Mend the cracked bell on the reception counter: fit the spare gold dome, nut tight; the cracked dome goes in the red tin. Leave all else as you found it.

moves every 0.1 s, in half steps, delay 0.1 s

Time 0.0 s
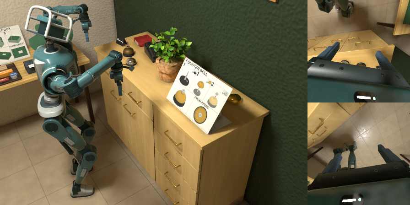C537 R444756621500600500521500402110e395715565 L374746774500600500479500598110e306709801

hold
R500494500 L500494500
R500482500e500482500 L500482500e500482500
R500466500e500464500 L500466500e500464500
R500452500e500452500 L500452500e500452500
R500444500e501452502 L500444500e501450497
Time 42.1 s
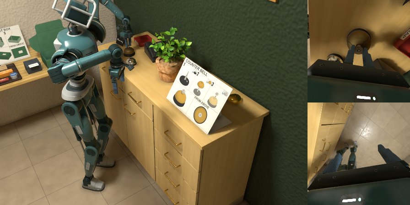C537 R449736597500600500479500402110e381694566 L444785813500600499571500571024e391677811

L497472501
L498474499
L500478500
L500488500
hold
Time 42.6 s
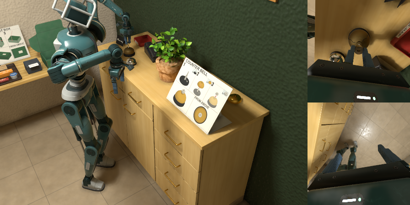C537 R449736597500600500479500402110e381694566 L444779813500600500571500571024e388674809

L500500500
hold
hold
L483500508
L462502517
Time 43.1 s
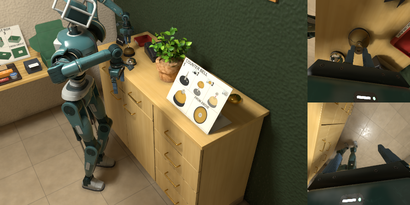C537 R449736597500600500479500402110e381694566 L444779813500600500571501570024e388674809

L436508529501500498500e452494490
L422522536e450498490
L424552536e474512505
L437582530e506524520
L457592521e528532531
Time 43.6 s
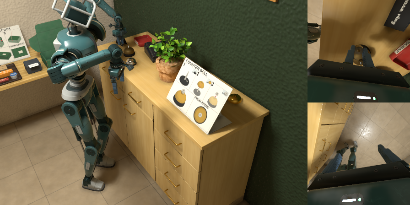C537 R448736597500600500479500402110e381694566 L427787821500600500571500570024e379674807

L474580512e535534531
L485556505e530526523
L492536502e522516514
L497524501e515512509
L502518501
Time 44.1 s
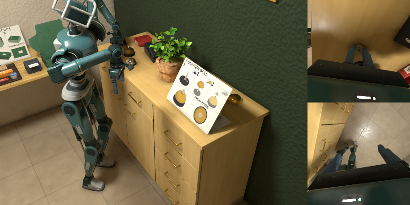C537 R449736597500600500479500402110e381694566 L421803824500600500571500570024e386682814

L500510500
hold
L500508500
hold
L502500501
hold
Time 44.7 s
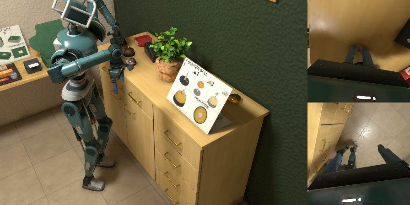C537 R449736597500600500479500402110e381694566 L421804824500600500571500570024e387683815

hold
hold
L498502499500500500510
L500502500500500500509
hold
L500500500
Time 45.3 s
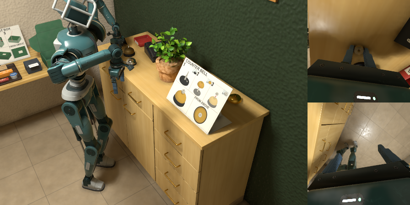C537 R449736597500600500479500402110e381694566 L421804824500600500571500570033e387683815

hold
L498488499
L498472499
L507450497
L516432493
L533414485
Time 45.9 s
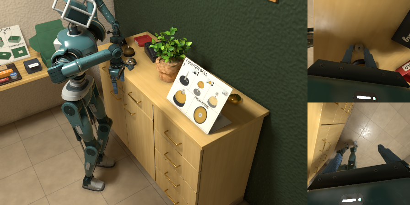C537 R449736597500600500479500402110e381694566 L422797823500600500571500570033e382678810

L551406477e474470470
L572426467e503484488
L588458460e538500507
L580486465
L558498474
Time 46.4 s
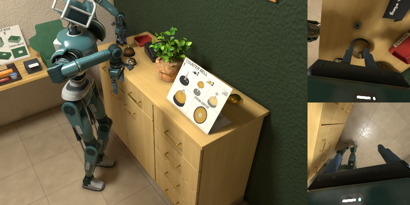C537 R448736597500600500479500402110e381694566 L437779817500600501571500570033e382673807

L532500487
hold
hold
hold
hold
L500520500
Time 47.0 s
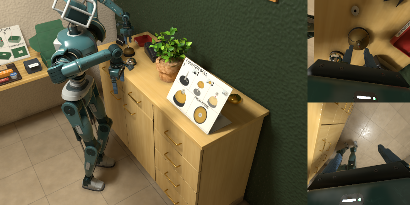C537 R449736597500600500479500402110e381694566 L445779813500600500571500571033e388674809

L498538499
L500546500
L500540500
L500532500
L500524500
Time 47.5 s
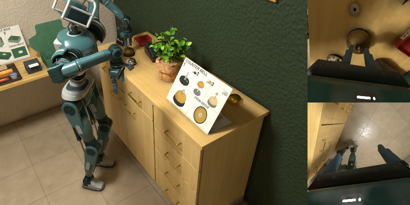C537 R449736597500600500479500402110e381694566 L445788813500600500571500570033e394678812

L500512500
hold
hold
hold
hold
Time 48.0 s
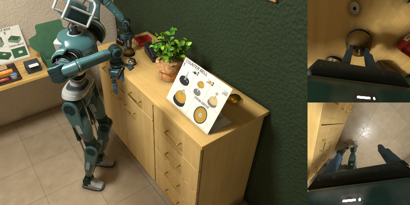C537 R449736597500600500479500402110e381694566 L445790813500600500571500570033e395679812

L500500500497500501467
hold
L500500500500500500500
hold
hold
hold
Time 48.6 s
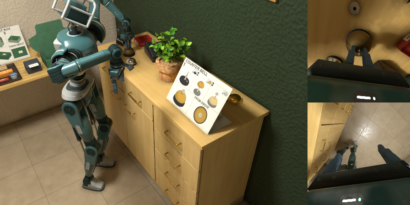C537 R449736597500600500479500402110e381694566 L445790813500600500571500570021e395679812

L500494500
L500476500
L500456500
L500446500
L500442500e464484485
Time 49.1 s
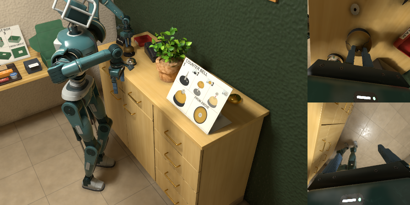C537 R449736597500600500479500402110e381694566 L445784813500600500571500570021e392677811

L500442500
L508452517
L525468543
L545484572
L558496594
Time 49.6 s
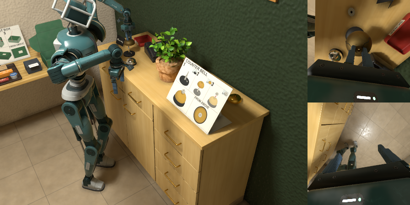C537 R449736597500600500479500402110e381694566 L448772819500600499571500571021e386674808

L564500607
L564500610
L566500611e554570538
L566500611
L560508602
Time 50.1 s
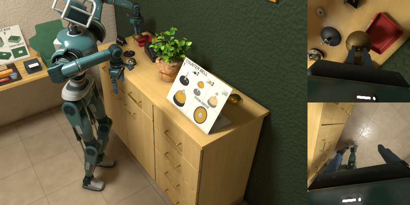C537 R449736597500600500479500402110e381694566 L464772846499600498571501571021e398688818

L551524585503500499500
L543536568e550598514
L528538550e538592511
L515536533e518574504
L507520516
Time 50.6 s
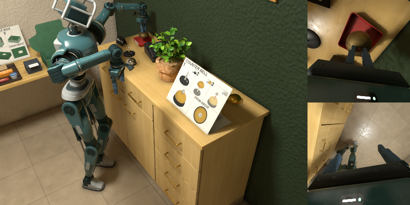C537 R449736597500600500479500402110e381694566 L475779864499600499571501571021e413712823

hold
hold
hold
hold
L494514494501500498500
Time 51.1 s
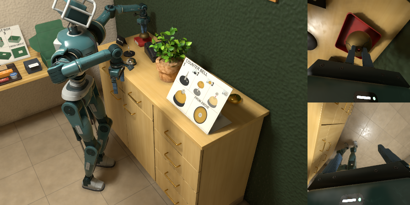C537 R449736597500600500479500402110e381694566 L475781865499600499571501571021e414717823

L486528489
L485542491
L491550495
L499548497
L500536500
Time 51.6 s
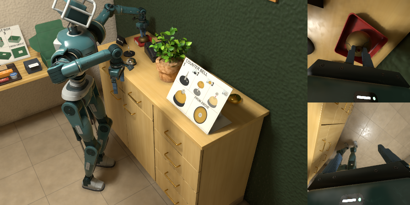C537 R449736597500600500479500402110e381694566 L473790863500600500571500570021e412715823

L500524500
L500518500
L500510500
hold
hold
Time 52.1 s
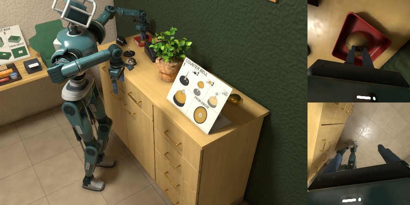C537 R449736597500600500479500402110e381694566 L473794863500600500571500571021e413718824

L502500501
hold
hold
L500500500
L500502500500500500512
hold
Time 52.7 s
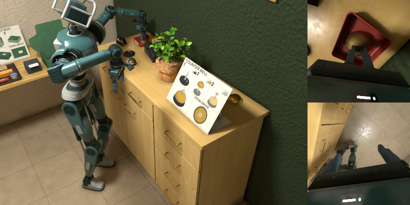C537 R449736597500600500479500402110e381694566 L473794863500600500571500570022e413718824

hold
hold
L500498500
L500486500
L498472499
L498452485500506500500
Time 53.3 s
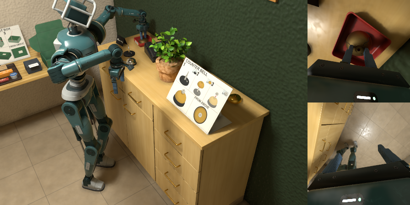C537 R449736597500600500479500402110e381694566 L473792863500600500571500571033e412717823

L495438466500512500500
L487434433500518500500
L478440405500524500500
L473444387500526500500
L471446382498528499500
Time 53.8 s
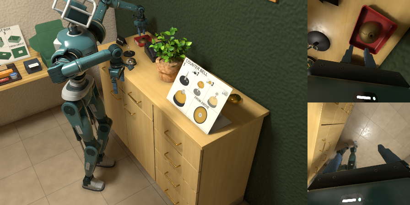C537 R449736597500600500479500402110e381694566 L470778848500600501581499559033e407698821

L474446381497528501500
L474446381499528502500
L476446382499528502500e462454474
L475446379499528502500
L476444382499528502500
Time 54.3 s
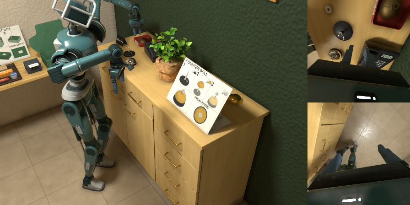C537 R449736597500600500479500402110e381694566 L463764818500600500593500538033e395680813

L476444382500528500500
L476446382498528499500e472498497
L476446382497528501500e481508505
L476446385497530501500e495514511
L475444384499530502500e511512509
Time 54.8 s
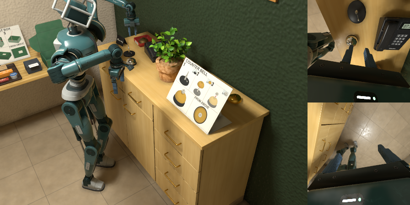C537 R449736597500600500479500402110e381694566 L457750787500600500599500514033e388675809

L476444382500528500500e522500502
L478446383500528500500e531480484
L477448388497526501500e539474479
L480452394497524501500e545480480
L484460418497520501500e538482481
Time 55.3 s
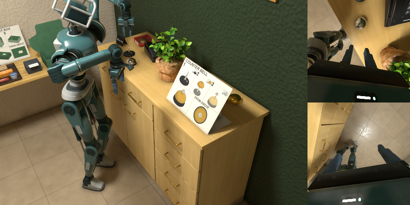C537 R449736597500600500479500402110e381694566 L450735755500600500599500488033e395671806

L490472440497516501500e530488485
L495482466e519496495
Le511502502
hold
hold
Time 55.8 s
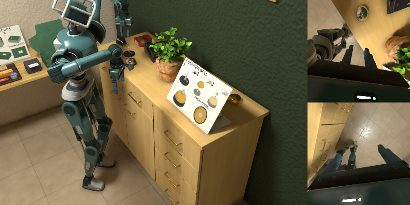C537 R449736597500600500479500402110e381694566 L448731747500600500598500481033e399669803

L501500498
hold
B500499500
B502496499
B504491498
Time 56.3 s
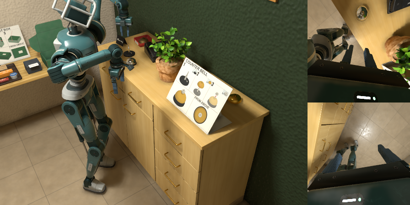C537 R449736597500600500479500402110e381694566 L448731747500600499598500481033e399669804

B507485497
B509480496
B511475494
B513472493
B514468493
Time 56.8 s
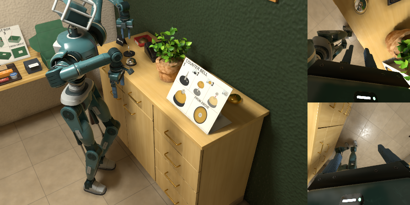C537 R449736586500600500478500403110e381694557 L451731735500600499598500480033e403669794

B515465493
B516463492
B517462491
B517462492
B517463492
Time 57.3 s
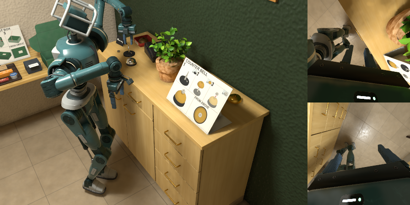C537 R450736563500600500475500403110e381694537 L456731712500600499597500477033e409669774

B516464492
B515466492
B514468493
B512472494
B510477495
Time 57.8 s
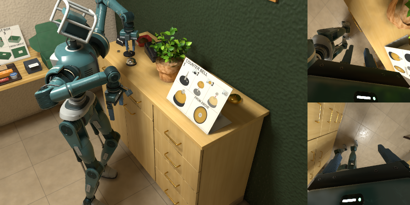C537 R450736541500600500472500404110e380694517 L461731691500600499597500474033e415669753

B508482496
B506486497
B504492498
B503496499
B505498499
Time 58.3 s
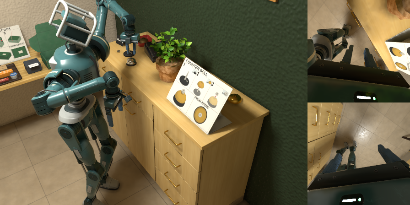C537 R450736532500600500471500404110e380694507 L462731681500600499596500473033e418669742

B512495497
B520491495
B529486493
B536483492
B543480490
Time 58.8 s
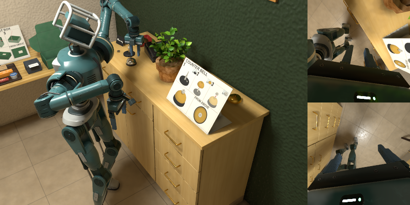C537 R456736525500600500470500405110e384694502 L470731674500600499596500471033e426669737

B549477489
B554475487
B558473486
B561471486
B564469485
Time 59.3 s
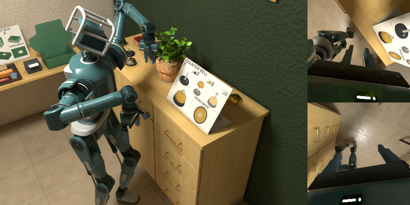C537 R475736498500600500465500406110e403694477 L497731646500600499594500467033e457669709

B566469484
B566469484
B566469485
B564469485
B563470485
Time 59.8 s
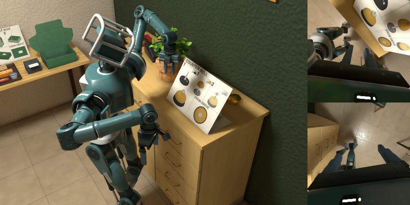C537 R493736470500600500460500408110e418694456 L522731616500600499592500462033e482669685

B560472486
B556474487
B551476488
B545479489
B539482491
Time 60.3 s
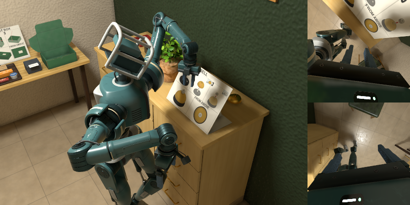C537 R509736442500600500456500410110e434694431 L545731587499600499591500458033e509669657

B532485492
B524489494
B516493496
B508496498
hold
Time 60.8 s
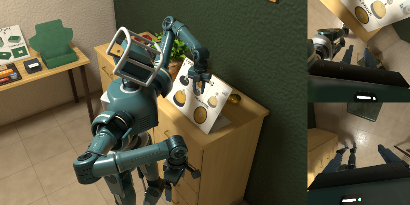C537 R515736429500600500454500411110e441694418 L555731573499600500590500456033e522669642

hold
hold
hold
hold
hold
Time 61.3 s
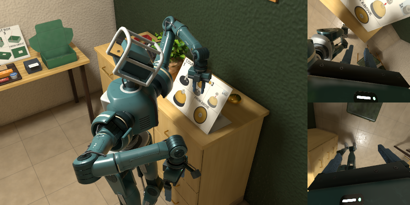C537 R515736429500600500454500411110e441694418 L555731573500600499590500455033e523669641

hold
L507484510500496500500
L521470522500490500500
L545468546500482500500
L566478569500476500500
L580490585500472500500
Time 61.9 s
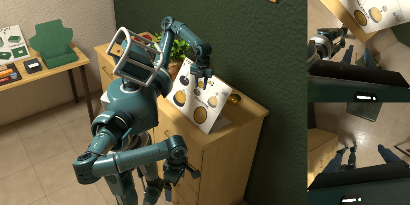C537 R515736429500600500454500411110e441694417 L559726578500600499592500462033e521670643

L586496593500472500500
L589498596502472499500
L589500596502470499500
L588500594502470499500e521518508
L589500596501470498500
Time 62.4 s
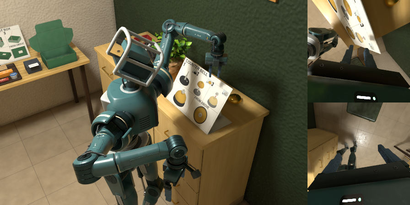C537 R515736429500600500454500411110e441694417 L581725602499600499599501486033e523677649

L589502596501472498500
L591502597502472499500
L591502597502470499500
L590504594502470499500
L585522590501468498500
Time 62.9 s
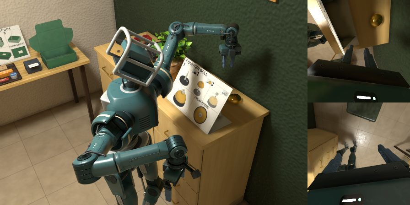C537 R515736429500600500454500411110e441693417 L603725627500600499599501513033e532680647

L578548583500466500500
L561582563502466501500
L542608543502468499500
L527624529501468498500
L519628520501470498500e518552516
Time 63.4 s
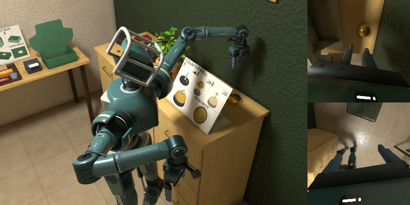C537 R515736429500600500454500411110e441693417 L620740645499600499591501540033e545687643

L518628516501470498500e522552510
L518624516501472498500e526550503
L516618517500472500500e528548496
L513608514500474500500
L511584512500480500500
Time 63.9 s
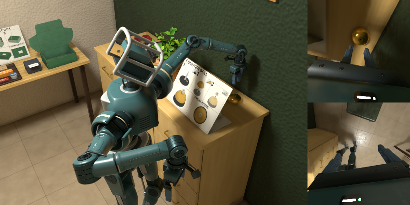C537 R515736429500600500454500411110e441694417 L625776650499600500576501565033e554702644

L509554507501488498500
L503526503501494498500
L500510500
hold
hold
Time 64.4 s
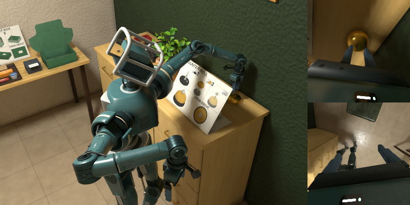C537 R515736429500600500454500411110e441694417 L626786652500600500571500571033e556705643

hold
L501516496
L502530492498500499500
L502536494
L501532498
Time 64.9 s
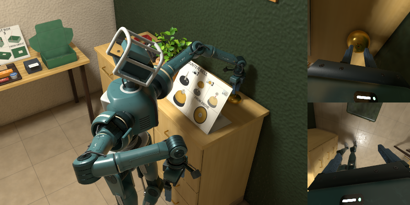C537 R515736429500600500454500411110e441694417 L626790651500600500571500570033e557706642

L500526500
L500518500
L500510500
hold
hold
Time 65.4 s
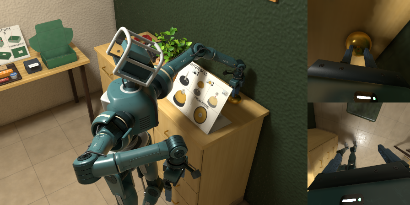C537 R515736429500600500454500411110e441694417 L626795651500600499571500570033e558709641

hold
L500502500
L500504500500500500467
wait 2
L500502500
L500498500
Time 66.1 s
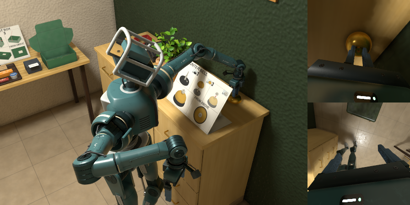C537 R515736429500600500454500411110e441694417 L626795651500600499571500570021e558709641

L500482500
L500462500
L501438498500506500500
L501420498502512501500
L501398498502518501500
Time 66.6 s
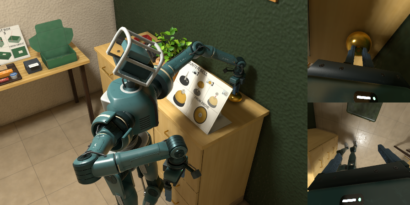C537 R515736429500600500454500411110e441694417 L626786651501600499573500569022e556704642

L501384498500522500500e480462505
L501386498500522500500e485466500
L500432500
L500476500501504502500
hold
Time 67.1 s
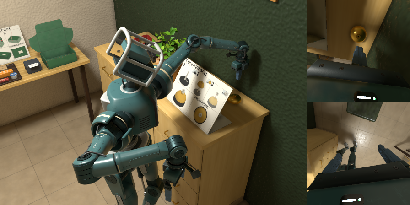C537 R515736429500600500454500411110e441694417 L626763650501600500582499557000e552697643

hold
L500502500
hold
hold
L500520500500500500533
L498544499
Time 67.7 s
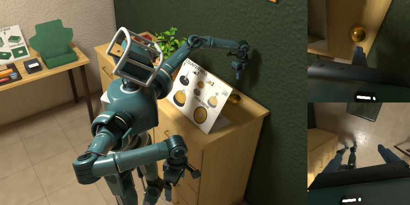C537 R515736429500600500454500411110e441694417 L627763650500600500582500557000e553697642

L498576501
L498596501
L498604501
L498596501
L498574501
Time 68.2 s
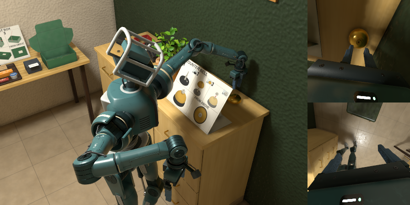C537 R515736429500600500454500411110e441694418 L626785651499600500582500557033e556706642

L498548501
L499530502
L500522500
L500512500
hold
